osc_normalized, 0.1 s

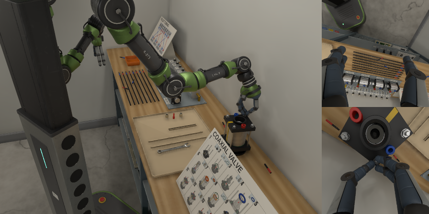R 575 -545 1048, 1 1 -100, -9 100 1, 0, tips 0 -9 146, 12 9 147, -12 5 144. L 412 321 1136, 0 0 -100, 42 91 0, 126, tips 0 75 145, 12 -74 147, -12 -74 147. Base. Camera -518 -900 1780, 65 52 -55, 63 -78 1

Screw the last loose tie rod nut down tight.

[-0.002, 0.018, 0.004, -0.004, 0.003, -0.298, 0.99, 0.000, 0.000, 0.000, 0.000, 0.000, 0.000, 0.000, 0.000, 0.000, 0.002, 0.000, -0.001, 0.000, 0.000, 0.000, -1.00, 0.000, 0.000, 0.000, 0.000, 0.000, 0.000, 0.000, 0.000, 0.000, 0.000, 0.000, 0.000]
